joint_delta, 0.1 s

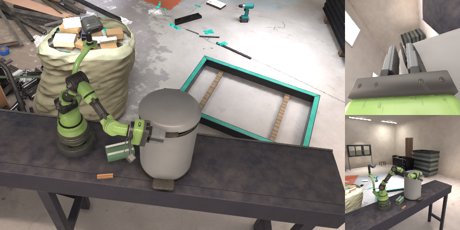R joints 38 28 94 97 52 -47, 432 -193 372, 98 6 -18, -18 6 -98, 18. Camera 485 -876 1240, -2 68 -74, 99 10 7

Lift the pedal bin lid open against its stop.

R483448463458439531499
